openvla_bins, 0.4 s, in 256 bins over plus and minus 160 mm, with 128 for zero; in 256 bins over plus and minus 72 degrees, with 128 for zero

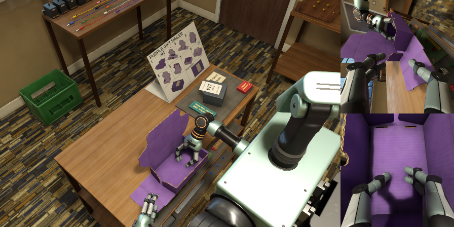R 65 228 1328, -38 83 41, -75 -53 39, 29, tips 0 -23 145, 12 23 147, -12 23 147. L -64 365 1144, 32 -52 79, 7 85 53, 50, tips 0 34 145, 12 -33 147, -12 -33 147. Base. Camera 2010, 0 -64 -77

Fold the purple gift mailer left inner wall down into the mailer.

128 128 128 128 128 128 78 128 128 128 128 128 128 128 128 128 111 182 118 134 120 136 79 128 125 127 128 131 127 128 131 127 128 128 128
